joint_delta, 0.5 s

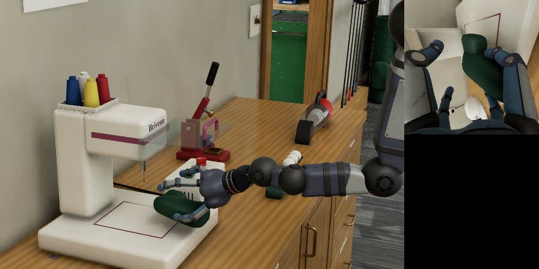R joints -44 0 94 21 -32 -137, 436 277 153, 81 36 -47, -59 51 -63, 107, tips 0 -74 147, 49 -6 149, -5 49 149, -74 0 147. Torso joints 599. Base. Camera -768 1136 807, 75 -58 -31, -61 -80 1

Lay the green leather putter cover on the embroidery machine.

R554619321435557521485t500500500i484511498m511484497r500500500
